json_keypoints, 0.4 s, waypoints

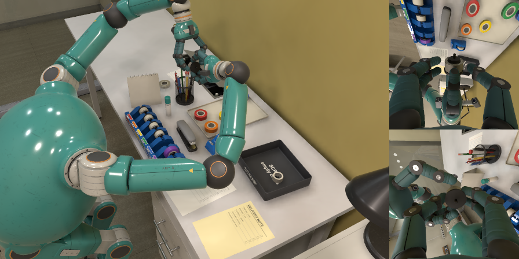R 536 18 295, -12 92 -38, 2 -38 -92, 25, tips 0 -21 144, 12 21 146, -12 22 146. L 535 27 300, 2 -41 -91, 99 12 -3, 49, tips 0 34 145, 12 -33 147, -12 -33 147. Base. Camera 35 -934 985, 34 65 -68, 88 -47 0
{"right": {"points": [551.1, -91.7, 340.5, 535.9, 26.9, 315.5, 537.1, 9.6, 273.7], "thumb": [0.0, -20.6, 144.1], "index": [11.5, 21.1, 146.2], "middle": [-11.5, 22.4, 146.1]}, "left": {"points": [532.0, 76.1, 409.5, 569.2, 31.6, 298.8, 500.5, 23.3, 300.8], "thumb": [0.0, 33.5, 145.4], "index": [11.5, -32.6, 146.8], "middle": [-11.5, -32.9, 147.0]}, "base": [0.0, 0.0, 0.000]}

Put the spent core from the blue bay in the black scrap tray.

{"right": {"points": [561.5, -127.6, 340.2, 547.5, -14.5, 299.8, 548.1, -28.4, 272.4], "thumb": [0.0, 21.3, 117.0], "index": [11.5, -14.9, 128.2], "middle": [-11.5, -13.8, 128.1]}, "left": {"points": [532.4, 107.0, 421.7, 572.5, 66.8, 309.6, 499.3, 52.9, 313.2], "thumb": [0.0, 37.7, 145.4], "index": [11.5, -36.7, 146.8], "middle": [-11.5, -37.0, 147.0]}}
